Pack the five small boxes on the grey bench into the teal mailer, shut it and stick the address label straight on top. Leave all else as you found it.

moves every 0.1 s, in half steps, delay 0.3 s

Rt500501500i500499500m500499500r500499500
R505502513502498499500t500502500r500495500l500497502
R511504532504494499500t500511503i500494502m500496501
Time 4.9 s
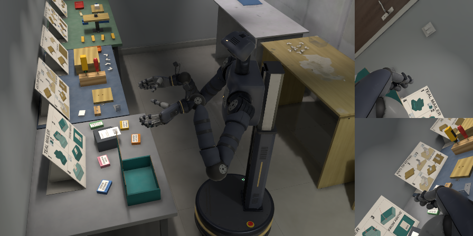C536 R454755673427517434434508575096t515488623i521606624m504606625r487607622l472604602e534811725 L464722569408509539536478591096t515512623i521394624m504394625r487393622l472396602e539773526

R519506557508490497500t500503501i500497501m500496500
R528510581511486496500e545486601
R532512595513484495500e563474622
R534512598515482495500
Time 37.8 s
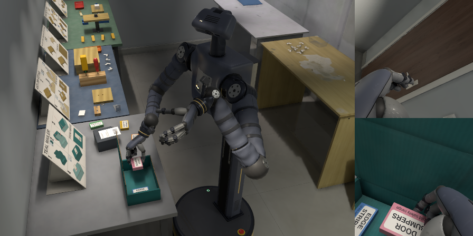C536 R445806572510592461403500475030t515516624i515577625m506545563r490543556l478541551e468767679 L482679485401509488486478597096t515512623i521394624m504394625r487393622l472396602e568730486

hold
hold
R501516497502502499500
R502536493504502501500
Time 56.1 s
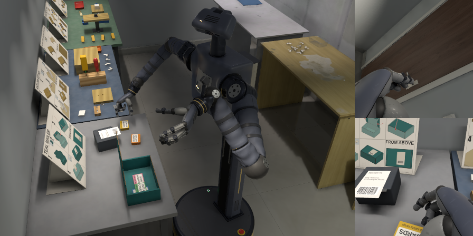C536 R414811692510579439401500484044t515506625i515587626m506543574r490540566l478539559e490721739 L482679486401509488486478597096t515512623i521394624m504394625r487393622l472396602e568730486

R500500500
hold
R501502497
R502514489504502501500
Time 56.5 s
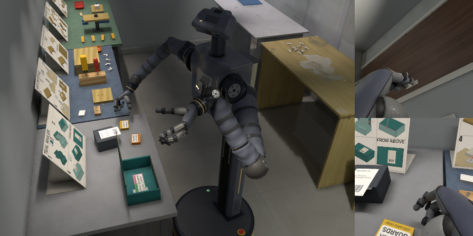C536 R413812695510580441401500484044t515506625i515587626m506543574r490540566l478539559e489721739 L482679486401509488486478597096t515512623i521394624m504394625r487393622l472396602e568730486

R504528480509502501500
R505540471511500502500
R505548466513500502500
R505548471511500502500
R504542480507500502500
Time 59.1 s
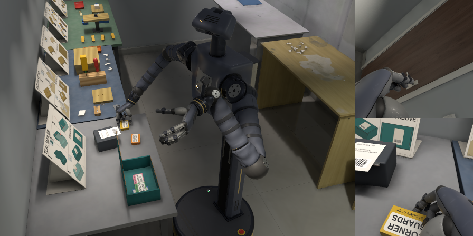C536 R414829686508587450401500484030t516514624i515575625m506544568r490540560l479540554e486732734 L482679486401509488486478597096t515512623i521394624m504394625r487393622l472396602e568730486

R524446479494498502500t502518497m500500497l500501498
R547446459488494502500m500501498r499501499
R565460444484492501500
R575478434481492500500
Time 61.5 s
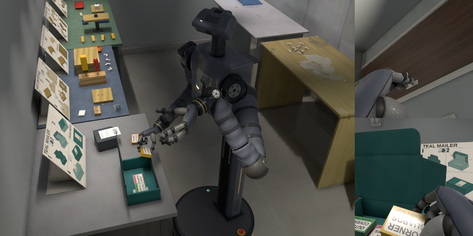C536 R452803588489570429406470484031t515515624i515576625m506545563r490543556l478542551e515774698 L482679486401509488486478597096t515512623i521394624m504394625r487393622l472396602e568730486

R473506446519494475500
R478504459516496478500
R488502479
hold
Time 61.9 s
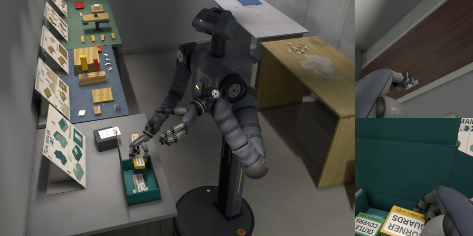C536 R446806573508581442403493477031t515515624i515576625m506545563r490543556l478542551e491776684 L482679486401509488486478597096t515512623i521394624m504394625r487393622l472396602e568730486

R501500502500500500500
hold
R500502500
R501512496502500499500
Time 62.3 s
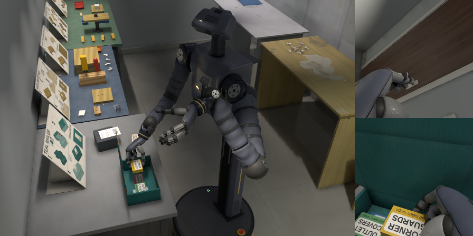C536 R444806571513583445403500476031t515515624i515576625m506545563r490543556l478542551e487776680 L482679486401509488486478597096t515512623i521394624m504394625r487393622l472396602e569730486

R502526493504500501500
R505542490507500502500
R507554489509500501500
R505550490507500502500
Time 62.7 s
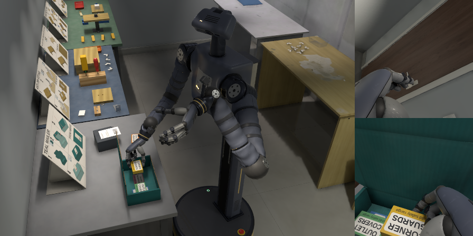C536 R444809570513584447403500476031t515515624i515576625m506545563r490543556l478542551e488777678 L482679486401509488486478597096t515512623i521394624m504394625r487393622l472396602e569730486

R502540493e504504488
R502532495503500501500e501502491
R501526497t501514498i501486498
R500514500t500505500i500495500
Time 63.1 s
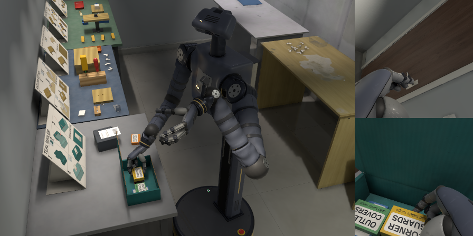C536 R445820568512586451403500476031t515515624i515576625m506545563r490543556l478542551e490778675 L482679486401509488486478597096t515512623i521394624m504394625r487393622l472396602e568730486

Rt500499500i500501500
R500500500t500498500i501502500
Rt500497500i500503500
Rt500496500i500503500
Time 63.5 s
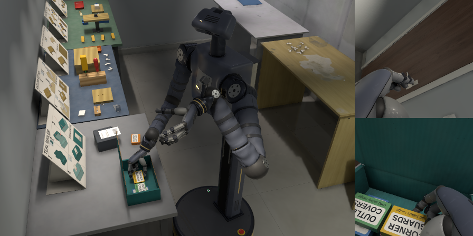C536 R446823568512587452403500476032t515514624i514577626m506545563r490543556l478542551e490778674 L482679486401509488486478597096t515512623i521394624m504394625r487393622l472396602e568730486

Rt500494500i500506500m500499505r500499502l500498504
Rt500497500m500498507r500498506l500499503
Rt500499500m500498507r500499504l501498506
Rm500500506l501499503
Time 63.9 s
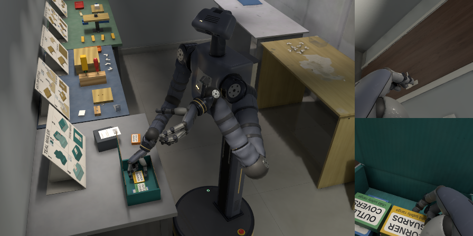C536 R446823568512587452403500476040t515508624i515583626m506544565r490542557l478540552e490778674 L482679486401509488486478597096t515512623i521394624m504394625r487393622l472396602e568730486

Rm500500505r500500502l500500502
Rl500500502
Rr500500502
Rr500500502
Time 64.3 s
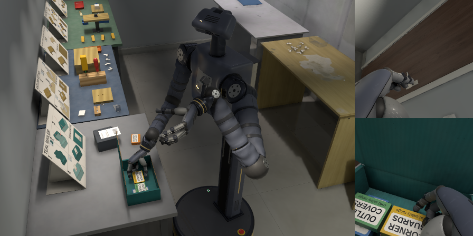C536 R446823568512587452403500476041t515508624i515585626m506544572r490541561l478539556e490778674 L482679486401509488486478597096t515512623i521394624m504394625r487393622l472396602e568730486

Rr500500502l501500502
R500496500r500500502
R500480500
R498458501r500499501
R500432500497502499500r500499501
R499414504t500498500i500503500e482494508
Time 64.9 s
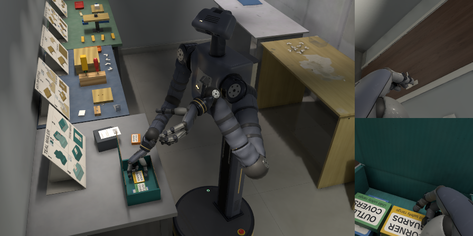C536 R446821568512587452403500476041t515508624i515585626m506543574r490541565l479539559e490778674 L482679486401509488486478597096t515512623i521394624m504394625r487393622l472396602e568730486

R498414520493502498500e481490524
R495426540490504497500
R492456570489504498500
R490484594487504498500
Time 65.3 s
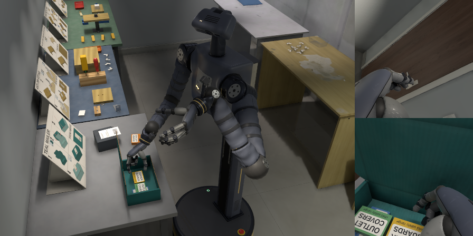C536 R445804569512585449402500478043t515507624i515587626m506543574r490540566l479539560e487777676 L482679486401509488486478597096t515512623i521394624m504394625r487393622l472396602e568730486

R487504604489504498500
R487510604489504498500e515452611
R486514602489504499500
R486516602491502499500
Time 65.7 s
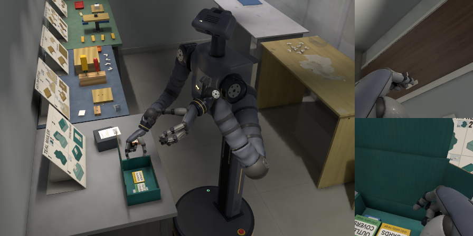C536 R443799588511580441402500481044t515507624i515588626m506543574r490540566l479539560e490772696 L482679486401509488487478597096t515512623i521394624m504394625r487393622l472396602e569730486

R488518601490502497500
R488518601489504498500
R486520602489504499500
R486520602491504499500
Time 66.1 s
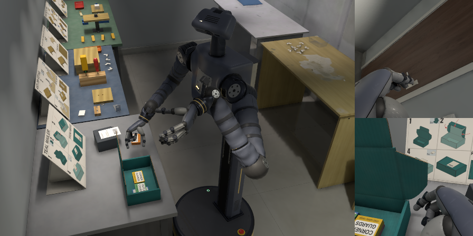C536 R441801607511576436401500483044t515507624i515588626m506543574r490540566l479539560e494758718 L482679486401509488486478597096t515512623i521394624m504394625r487393622l472396602e568730486

R488518601490504497500
R488518601491504499500
R488520601491504499500
R488520599489504498500
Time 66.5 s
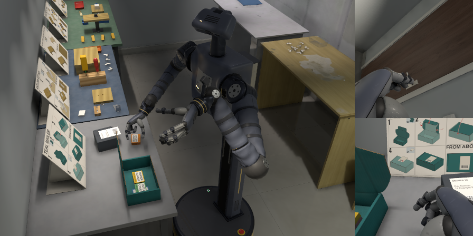C536 R438805629510571430401500486044t515507624i515588626m506543574r490540566l479539560e499743731 L482678486401509488486478597096t515512623i521394624m504394625r487393622l472396602e568730486

R487518598491504499500
R489516591491504499500
R492514570493502498500
R495508546496502499500
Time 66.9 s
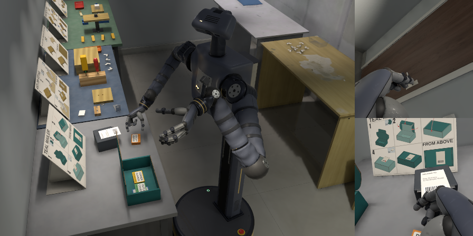C536 R436809651508565425401500489044t515507624i515588626m506543574r490540566l479539560e500731738 L482679486401509488486478597096t515512623i521394624m504394625r487393622l472396602e568730486

R497504522e504500501
hold
R500500500
hold
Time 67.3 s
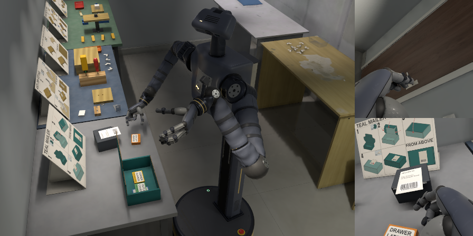C536 R434811665507562422400500491044t515507624i515588626m506543574r490540566l479539560e500728739 L482679486401509488486478597096t515512623i521394624m504394625r487393622l472396602e568730485

R501502497
R501514485504500501500
R502526470509500501500
R505538458511500501500
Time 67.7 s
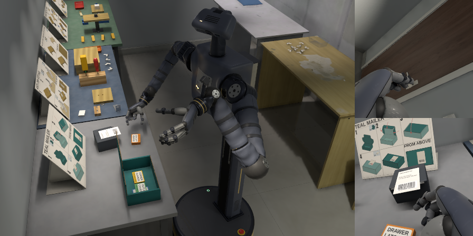C536 R434812665507562422400500491044t515507624i515588626m506543574r490540566l479539560e500728739 L482679486401509488486478597096t515512623i521394624m504394625r487393622l472396602e568730486

R507546453513500502500
R507548458511500502500
R504544467509500501500
R503538478
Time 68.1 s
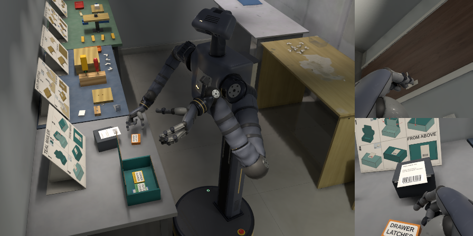C536 R435820657507568427400500491044t515507624i515588626m506543574r490540566l479539560e501737735 L482679486401509488486478597096t515512623i521394624m504394625r487393622l472396602e568730485

R502532487
R501518496
R500506500
hold
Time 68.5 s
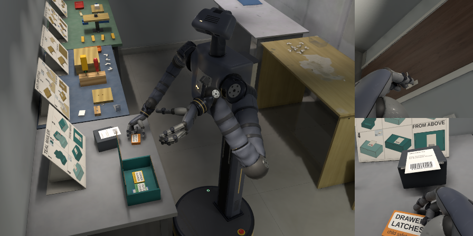C536 R435829652506570429400500491044t515507624i515588626m506543574r490540566l479539560e501746730 L482679486401509488486478597096t515512623i521394624m504394625r487393622l472396602e568730485

Rt500504500i500498500
Rt500512500i500490500
Ri500490500
Rt500510500i500489500
Rt499500500i500500499
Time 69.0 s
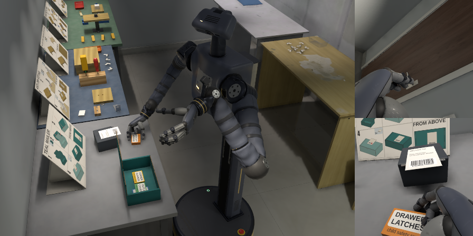C536 R435829651506571429400499491041t515508624i515586626m506543574r490540566l479539560e501746730 L483679486401509488486478597096t515512623i521394624m504394625r487393622l472396602e568730486

Rt500506499i501495499m500500498r500500498l500500498
Rt500513498i501488498m500500497r500500497
Rt500515497i501486498m500500497l501500497
Rt501519497i502483498m500500497r500500497
Ri502483497m500500497r500500497l501500498
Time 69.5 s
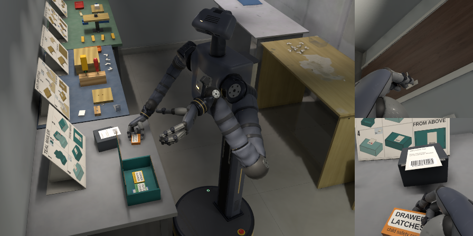C536 R435829651506571429400500491030t516515624i515578625m506544572r490540564l479539558e501746730 L482679486401509488486478597096t515512623i521394624m504394625r487393622l472396602e568730486

Rm501500497l500500498
Rt500519497m501500497r500500497l500500498
Rm500500497l500500498
R503498501
R502482499m500500497r500501498l500501498
R501462496
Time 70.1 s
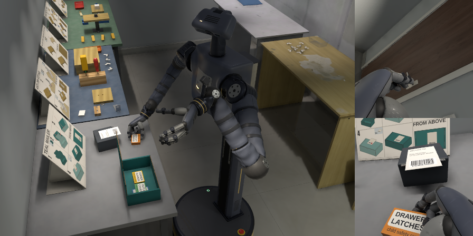C536 R435829651506571430400499491030t516516624i515577625m506544568r490540559l479539554e501746730 L482679486401509488486478597096t515512623i521394624m504394625r487393622l472396602e568730486

R500440481491494499500m500500497l500501498
R502430461482488498500m500501497r499501499l500501499
R501440442476486498500
R504456431474482498500
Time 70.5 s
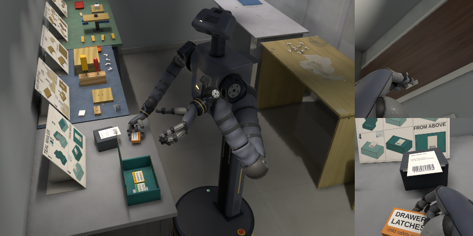C536 R436821650508569428401500489030t515516624i515577625m506544565r491541558l479540552e500742733 L482678486401509488486478597096t515512623i521394624m504394625r487393622l472396602e568730486

R509464421475478496500t502519496r500501499l500501499
R517466414483476493500
R528472408495474491500
R537478411504474492500
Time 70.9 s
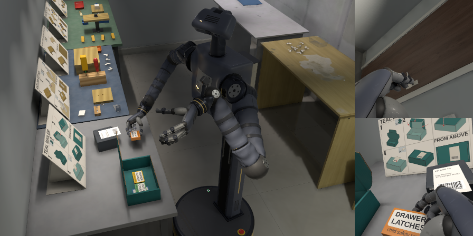C536 R437810634519555419403499476030t515516624i515577625m506545562r490542557l478541551e490739731 L482679486401509488486478597096t515512623i521394624m504394625r487393622l472396602e568730485

R537486424510476492500
R536490437514480493500
R532492440517484494500
R532494428518486496500
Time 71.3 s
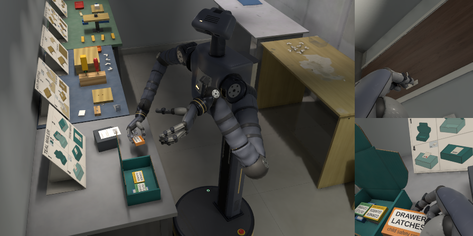C536 R445805616538553424409505458030t515517624i515577625m506545562r490542556l478542551e474738725 L482679486401509488486478597096t515512623i521394624m504394625r487393622l472396602e568730485

R531496411516488497500e430504431
R526498402513496500500e446524423
R516498399510502503500e468544424
R510500399506508506500e489560424
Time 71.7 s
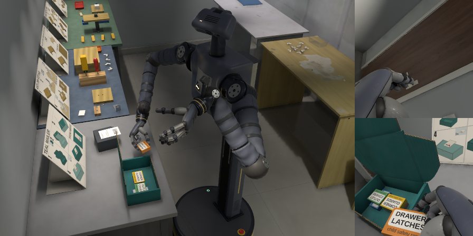C536 R452804600547560435414514450030t515517624i515577625m506545562r490542556l478542551e459736714 L482678486401509488486478597096t515512623i521394624m504394625r487393622l472396602e568730485

R502502400503514509500e503568423
R496504402499518511500e517574420
R494504403498520511500e528574416
R491506406496524512500e537570416
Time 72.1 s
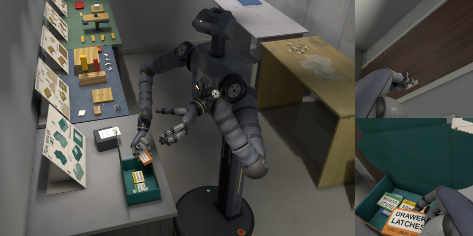C536 R454805578541565436411513456030t515517624i515577625m506545562r490542556l478542551e455748696 L482679486401509488486478597096t515512623i521394624m504394625r487393622l472396602e568730486

R487506412494524513500
R489504432495518510500
R493504456496512508500t502518497r500501500
R495502480498508505500
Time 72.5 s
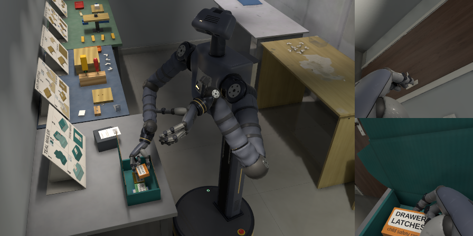C536 R451806555524566428404503471030t515517624i515577625m506545562r490542556l478542551e462763678 L482679486401509488486478597096t515512623i521394624m504394625r487393622l472396602e568730486

hold
hold
hold
R502516493504500501500
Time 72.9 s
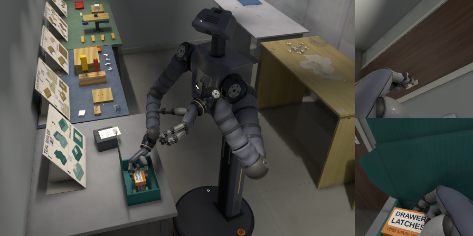C536 R450806550518565427403500476030t516517624i515577625m506545562r490543556l478542551e465767672 L482679486401509488486478597096t515512623i521394624m504394625r487393622l472396602e568730486

R504532488509498501500
R506542485510498503500e504504473
R506544485508500504500e508506474
R503540490
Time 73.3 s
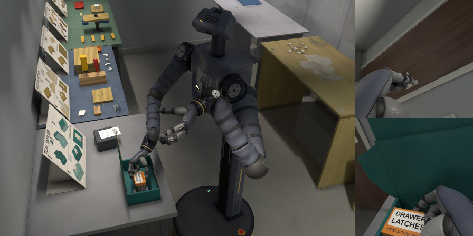C536 R450810549518568429403500475030t516517624i515577625m506545562r490543556l478542551e466768670 L482679486401509488486478597096t515512623i521394624m504394625r487393622l472396602e568730486

R503532497502500499500t501514498i501487498
R500518500t500505500i500496500
Rt500499500i500501500
Rt500498500i500502500
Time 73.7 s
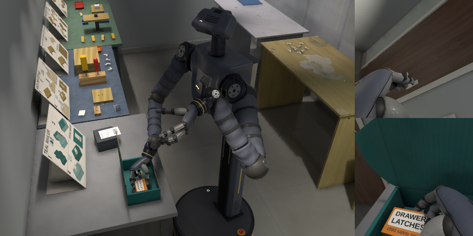C536 R451819547518571431403500475030t516516624i515577625m506545562r490543556l478542551e468769665 L482679486401509488486478597096t515512623i521394624m504394625r487393622l472396602e569730486

Rt500497500i500503500
Rt500496500i500504500
Rt500494500i500505500m500499505r500498503l500498504
Rt500496500i500503500r500499503l500499503
Rm500499511r500498507l501498506
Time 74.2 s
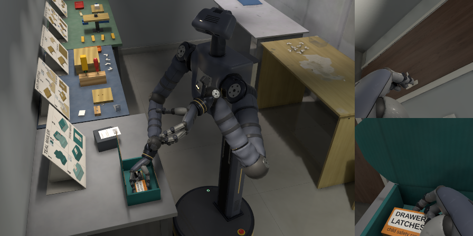C536 R451819547518571432403500475035t516513624i515581625m506545562r490543556l478542551e468769665 L482679486401509488486478597096t515512623i521394624m504394625r487393622l472396602e569730486

Rm500500507r500500504l500500503
Rm500500507r500500504l500500503
Rt499500500m500501508r500500502l500500502
Rm500501508r500500502
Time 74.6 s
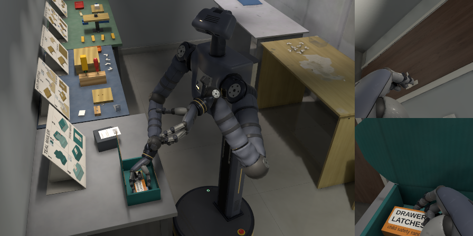C536 R451819547517571432403500475040t516509624i515584625m506543570r490541562l478540556e468769665 L482679486401509488486478597096t515512623i521394624m504394625r487393622l472396602e569730486

hold
Rm500501504r500499501l501500501
R500500500r500499501
R500486500r500499501
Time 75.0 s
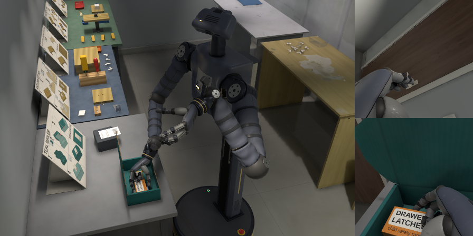C536 R451819547517571432403500475041t515508624i515584625m506544578r490541564l478540558e468769665 L482679486401509488486478597096t515512623i521394624m504394625r487393622l472396602e569730486

R501468502l500499501
R506444511496502499500m500499495
R513430525491506499500m500499494e493494536
R517430538489510498500m500499494e504498547
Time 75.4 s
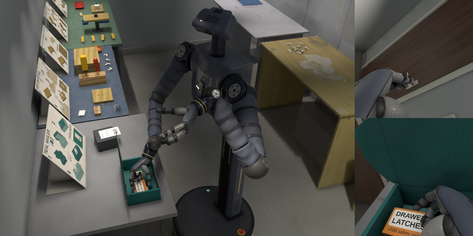C536 R451817547517571432403500475041t515508624i515584625m506544582r490540566l479540559e467769666 L482679486401509488486478597096t515512623i521394624m504394625r487393622l472396602e569730486

R521440542486510496500e515502550
R518456534489508498500e516502541
R512470523491506499500e512502528
R506486511
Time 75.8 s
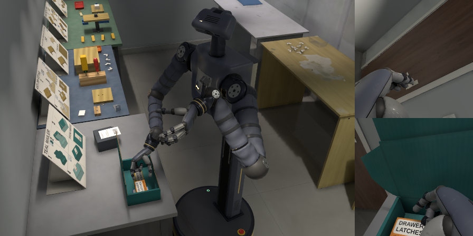C536 R454803553515566426402500481040t515508624i515584625m506544575r490540566l479539560e468768676 L482679486401509488486478597096t515512623i521394624m504394625r487393622l472396602e568730486

R501496502
hold
hold
hold
